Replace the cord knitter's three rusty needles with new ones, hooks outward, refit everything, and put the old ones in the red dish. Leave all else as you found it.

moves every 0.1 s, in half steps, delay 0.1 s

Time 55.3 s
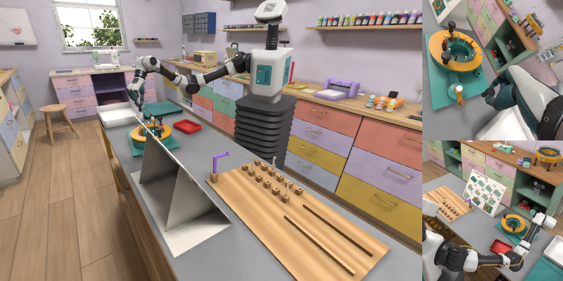C527 R399585536500600499463500407010t516529624i515564625m507545562r490543556l478541551e473570592

B491511456
B494507473
hold
hold
hold
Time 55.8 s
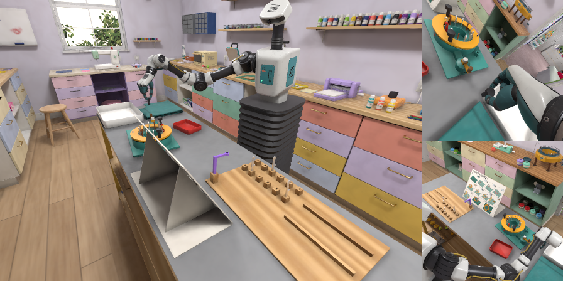C527 R402585557500600499453499412010t516529624i515564625m507545562r490543556l478541551e480570602

hold
hold
hold
hold
hold
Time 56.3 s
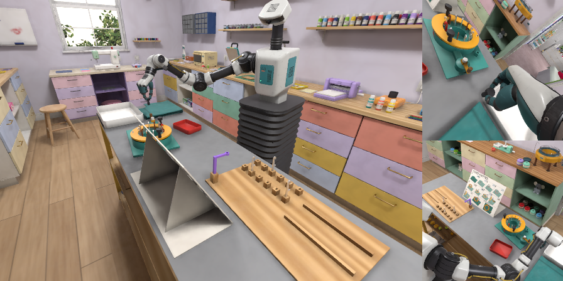C527 R401585557500600500453500412010t516529624i515564625m507545562r490543556l478541551e480570602

R504494498
R510478490500498500500
R520466476500496500500
R540472446500492500500
R558486416500486500500t501519494
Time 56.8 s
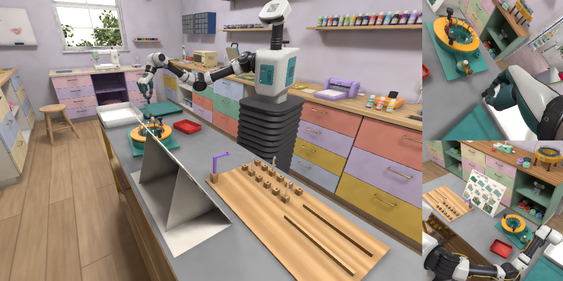C527 R405581551500600499455500410010t516529624i515564625m507545562r490543556l478541551e479570599

R570494398500482500500
R572496398500482500500
R572496398500484500500
R572496396500484500500
R572496394498482500500
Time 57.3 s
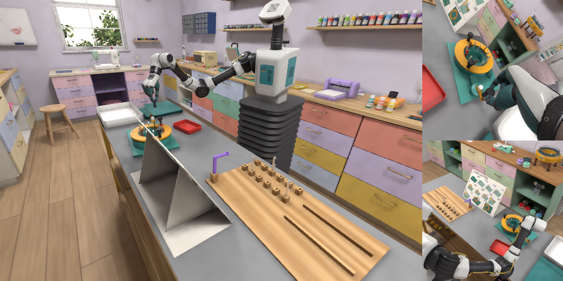C527 R421581527500600499468499405010t515529624i515564625m507545562r490543556l478541551e484579580

R572496394498482500500
R570496398500482500500
R572494396500482500500
R570496396500482500500
R570496396500482500500
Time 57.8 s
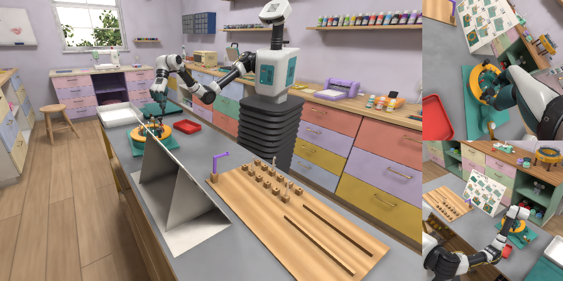C527 R439581499500600499484499401010t515529624i515564625m507545562r490543556l478541551e495581554

R572496396500482500500
R570496398500484500500
R570496398498484500500
R570500400498484500500
R556516420500486500500
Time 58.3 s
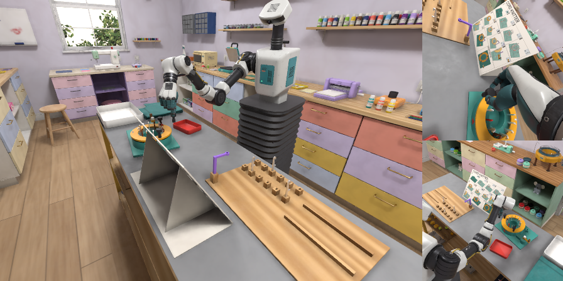C527 R458581471501600499500499400010t515529624i515564625m507545562r490543556l478541551e509575533

R542534440500490500500
R524550466498494502500
R512560486
R506562496
R504562500
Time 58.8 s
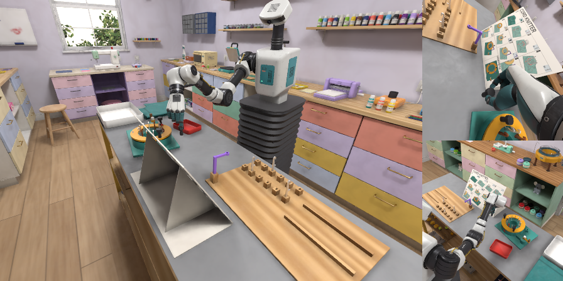C527 R465593460501600499507499400010t515529624i515564625m507545562r490543556l478541551e515578531

R504564500
R502562500
R502556500
R504550502
R504534502
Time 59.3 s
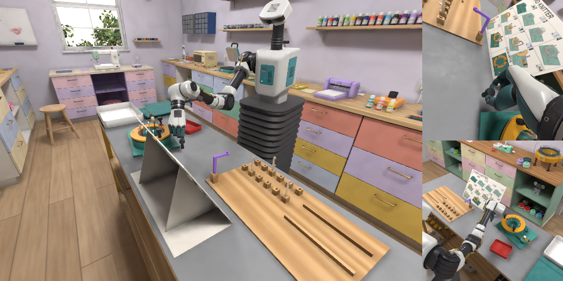C527 R465610459501600499507499400010t515529624i515564625m507545562r490543556l478541551e518584534

R502518500
R502506500
hold
hold
hold
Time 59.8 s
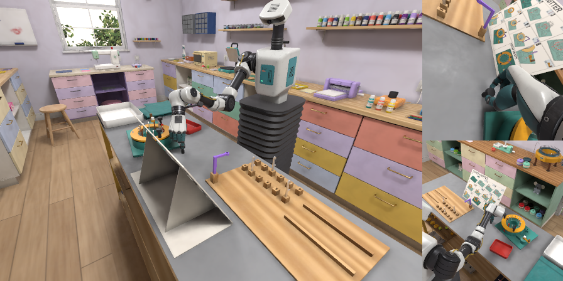C527 R465614460500600498507498400011t515529624i515564625m507545562r490543556l478541551e518585535

Rt501510497i502490497
Rt499500500i500499500
Rt500498500i500502500
Rt500496500i500504500
Rt500493500i500507500m500500502r500499502l500499502
Ri500507500m500499506r500498504l500499504
R502494500500500500500t500496500i500504500r500499503l500499503
Rt500499500m499500506r500499506l501499505
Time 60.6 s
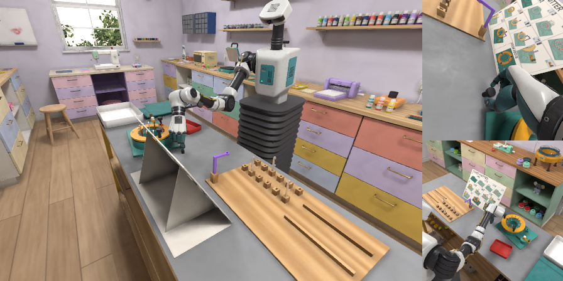C527 R465614460501600498507498400022t515521624i515572625m507544567r490541559l478540554e518585535

Rm499500506
Rr500499505l501499504
Rm500500502r500500502l500500502
Rm500500502r500500502
Rr500500501l500500501
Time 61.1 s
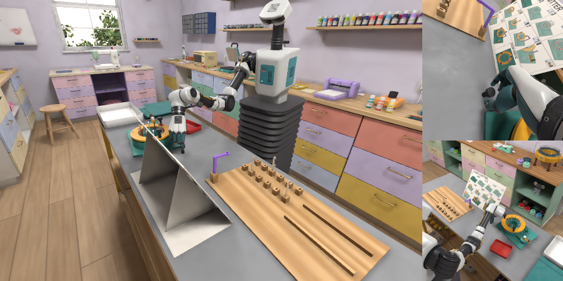C527 R465614460501600498507498400022t515521624i515573625m506544573r490541565l478539559e518585535

R504484500
R504464500
R504440500
R502422500
R498414506500506500500
R490414516500518500500
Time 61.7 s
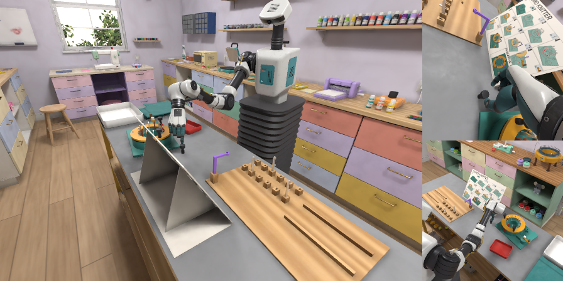C527 R465601460501600498507498400022t515521624i515573625m506544574r490540566l478539560e516581532

R478434536502538500500
R462456556502562500500
R450480570502580500500
R444492576500586500500
R442498578500588500500
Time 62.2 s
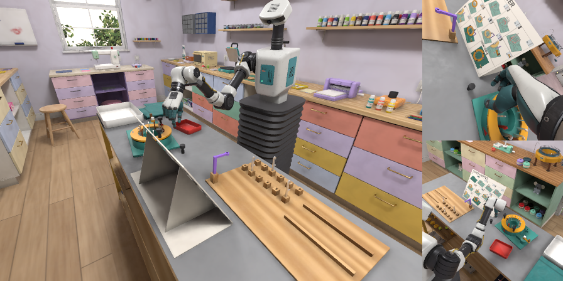C527 R454589475500600498450499413022t515521624i515573625m506544574r490540566l478539560e517585535

R442498578502588500500
R444498576502588500500
R444498576502588500500
R444498576504586500500
R446496572504580500500
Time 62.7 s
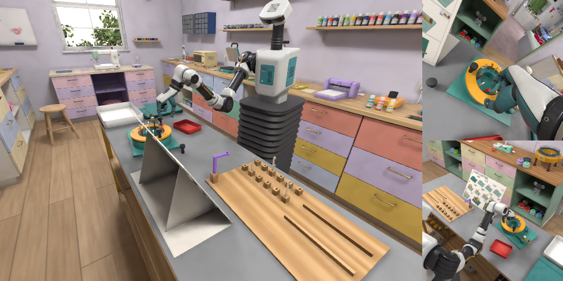C527 R440589493500600498405500468022t515521624i515573625m506544574r490540566l478539560e514587539

R456498560502568500500
R470498542502548500500
R484498524502528502500
R496498510502512502500
hold
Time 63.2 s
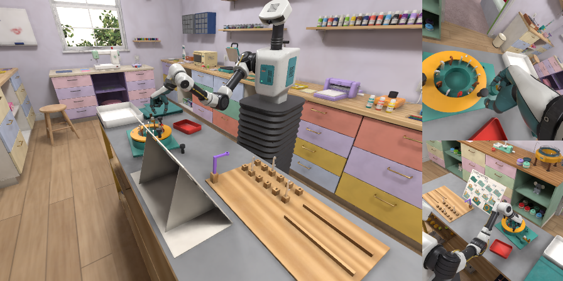C527 R431590505500600499401500513022t515521624i515573625m506544574r490540566l478539560e510585541

hold
hold
R502496500
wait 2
R502510494
R502524488
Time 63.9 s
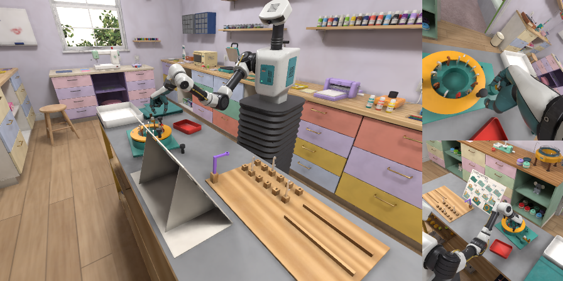C527 R430591504500600500401500514022t515521624i515573625m506544574r490540566l478539560e510585540

R502530490
R502526496
R502514500
hold
hold
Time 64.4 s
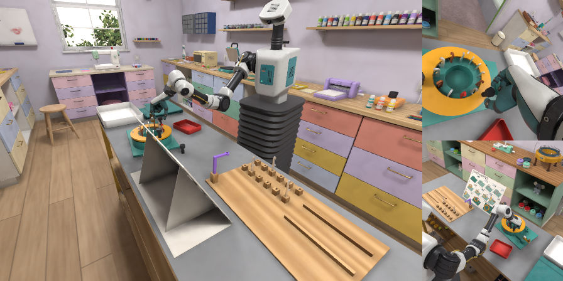C527 R430596503500600500401500514022t515521624i515573625m506544574r490540566l478539560e512587541

R504496500t500505500i499494500
Rt500501500i500498500
Rt501508499i501491498m500500499r500500499l501500499
Rt500503500i500494500m500500501r500500501l501500500
Ri500496500
Rt499502501i499504501m500500501r500500501
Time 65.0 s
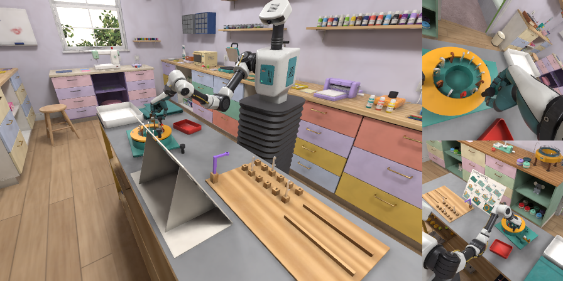C527 R430596503500600500401500514013t515527624i515567626m506544575r490540566l479539560e512587541

Rt500505499i500495498m500500499r500500499l500500499
Rt501513497i502487496m500500497r500500497l500500497
Rt502519493i503480493
Rt502518494m500500497r500500497l501500497
Rt502519494i503481494m500500497r500500497l501500497
Rm500500497r500500497
Rm500500497r500500497l500500498
R502496500500498500500m500500497r500500497l500500498
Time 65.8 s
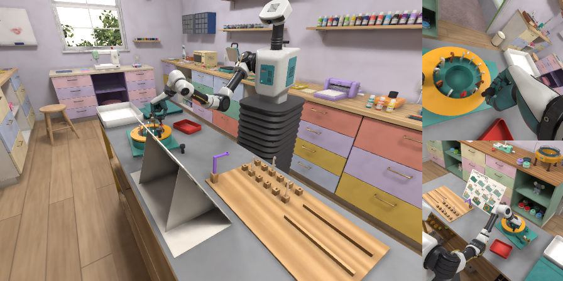C527 R430596503500600500401500514010t515529624i516564625m506544568r490540560l479539554e512587541

R502496500500484500500
R504496500500468500500m500500497r500501497l500501498
R504496500500456500500
R502496500500446500500m500500497
R502496500500436500500
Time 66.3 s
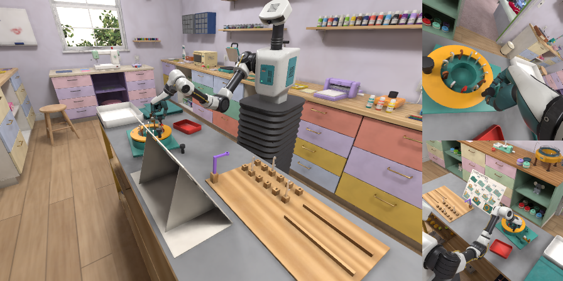C527 R430596503500600500401500483010t516529624i516564625m506544565r491541557l479540552e510590546

R502496500498430500500m500501498r499501499l500501499
R502496500498432500500
R504496500500434500500
R504496500500424500500r500502499l500501500
R502496500500410498500
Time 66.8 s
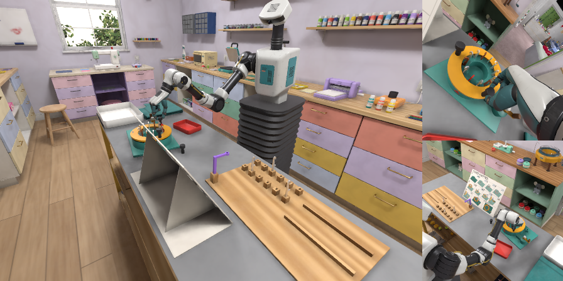C527 R430596503500600500432500427010t516529624i516564625m506545563r490542556l478541551e502591557

R502496500500402498500
R502496500498400500500
R502496500498400500500
R502496500500402498500
R504496500500418498500
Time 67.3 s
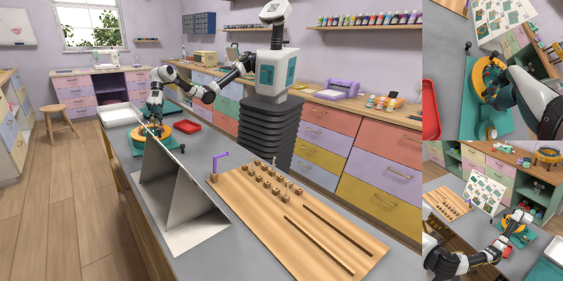C527 R430596503500600500523500403010t517529624i516564625m506545563r490543556l478542551e489577560

R504496500498438500500t500515496i502486496
R504496500498464500500t500505499i501495499
R504496500500486500500t500499500i500501500
Rt500497500i500503500
Rt500495500i500505500
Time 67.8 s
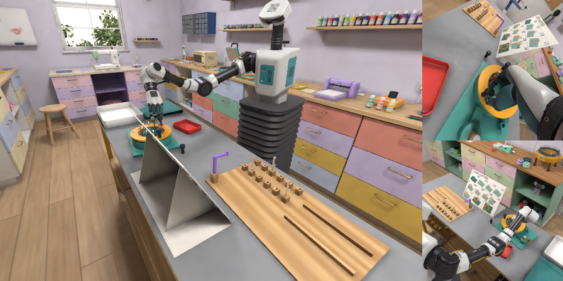C527 R430596503500600500544499410013t517527624i516566625m506545563r490543556l478542551e486567556

Rt499494500i500506500m500499505r500498504l501498503
Ri499505500m500500506l500499503
Rt499498500m500500506r500498507l500499504
R500496502t499495500i499505500m500500506r500500504l500499502
R484496504508500504500m500499505r500500504l501498504
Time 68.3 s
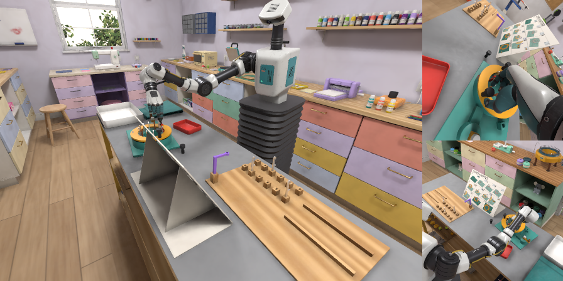C527 R430597503500600500544500410024t516520624i515574625m506544571r490541562l478540555e486567556

R466494504514502508500m500499504r500500502l501499504
R472492510512504508500r500500502
R496494522508510504500r500500502
R516496526504516502500l500500501
R526496518500518500500r500499501
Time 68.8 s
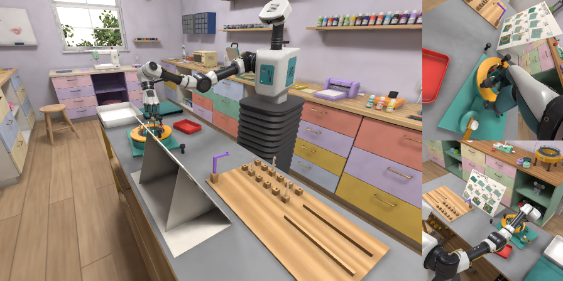C527 R426596507496600508536509407030t515517624i513580625m506543574r490541566l479539559e485565555

R530498512500516500500
R528498516502516500500i503494500
R524498522502518498500i503491500
R516498528500518498500i503488500
R512498532500518500500i502486499
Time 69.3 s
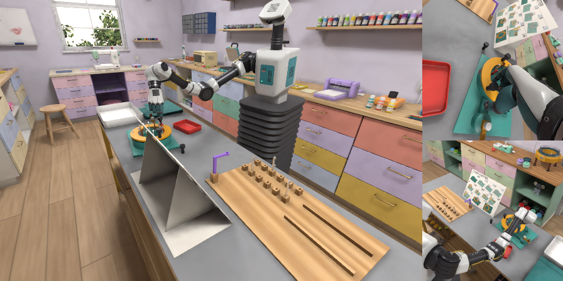C527 R432596511498600508521508403032t515517624i516585626m506543574r490540566l479539560e488577563

R510498538502518500500i501484499
R494498534502518500500i500484499
R470498518500518498500i499498500
R460496496500518500500i499505500
R470496470500518500500
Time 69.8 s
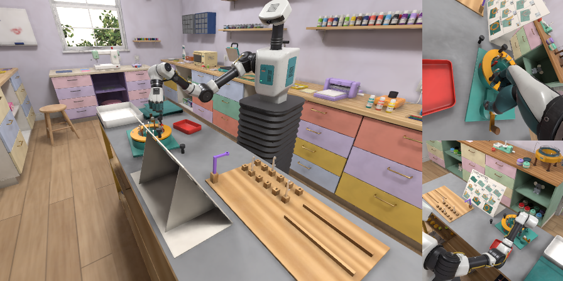C527 R427596516500600509506508401026t515517624i516572625m506543574r490540566l479539560e487578568

R494496458500518500500i499504500
R518494466500518502500
R530494480500516502500
R532496490500516500500
R534496494500516500500i502500501
